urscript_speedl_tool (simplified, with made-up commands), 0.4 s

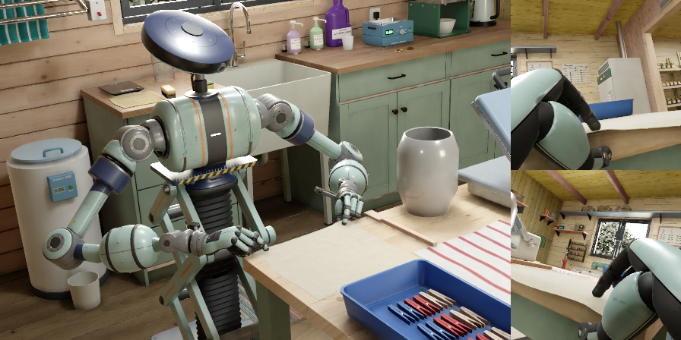R -46 797 1572, 81 58 -1, 53 -74 -42, 19, tips 15 25 124, 16 73 125, 6 44 66, -10 42 58. L 179 795 1700, -28 49 -83, -30 77 56, 9, tips 16 -32 123, 16 -68 125, 6 -43 68, -10 -40 60. Camera 788, -2 34 94, 100 7 0

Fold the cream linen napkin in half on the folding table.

right: speedl(in_tool([-0.004, 0.011, 0.007, -0.29, -0.01, -0.16]), a=5)
right: rq_move(224)
right: set_thumb([0.000, 0.003, -0.001])
right: set_index([-0.001, -0.003, 0.000])
right: set_middle([0.000, 0.000, 0.000])
right: set_ring([0.000, 0.001, 0.002])
left: speedl(in_tool([-0.005, -0.005, 0.004, 0.23, 0.00, 0.18]), a=5)
left: rq_move(240)
left: set_thumb([0.000, -0.003, 0.000])
left: set_index([0.000, 0.000, 0.000])
left: set_middle([0.000, -0.001, -0.003])
left: set_ring([0.000, 0.000, 0.000])
